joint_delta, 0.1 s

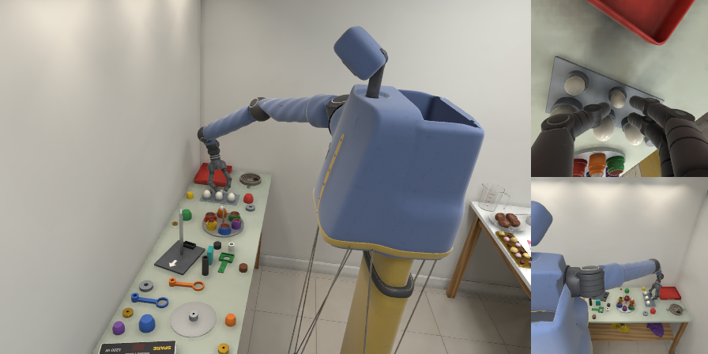R joints 70 55 -122 35 -69 42 -125, 596 -839 827, -25 28 -93, -93 -33 15, 29, tips 0 -27 176, 15 25 178, -15 25 178. Torso joints 922. Base. Camera 406 1218 1979, -3 -89 -46, -100 -1 8

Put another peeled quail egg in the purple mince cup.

R495498503496505499501501t500500500i500500500m500500500 B500500500
